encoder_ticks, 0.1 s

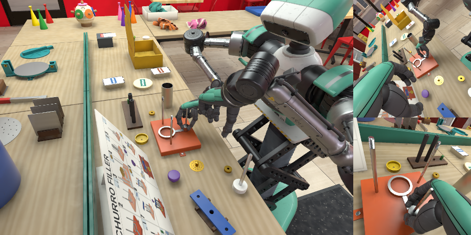R joints 97 43 -104 134 38 -97 145, 452 -86 53, 23 25 -94, 73 -68 -1, 15, tips 15 31 123, 23 56 124, 6 66 126, -10 40 63, -21 39 57. L joints 98 57 -54 93 119 -99 -42, 484 218 317, 0 0 -100, -3 100 0, 45, tips 15 -17 124, 23 -77 125, 6 -77 125, -10 -40 66, -21 -39 59. Torso joints 204. Base. Camera 736 606 690, -26 -74 -62, -95 30 4
3151,2532,862,3578,2484,948,3693,15,15,31,123,23,56,124,6,66,126,-10,40,63,-21,39,57,3166,2699,1439,3106,3405,923,1570,45,15,-17,124,23,-77,125,6,-77,125,-10,-40,66,-21,-39,59,204,0,0,2048

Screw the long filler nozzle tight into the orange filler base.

3124,2445,895,3515,2565,806,3858,0,16,41,120,22,55,123,6,57,122,-10,40,60,-20,40,55,3164,2700,1439,3111,3405,926,1573,45,15,-16,124,23,-77,125,6,-77,125,-10,-40,67,-21,-39,59,205,0,0,2048
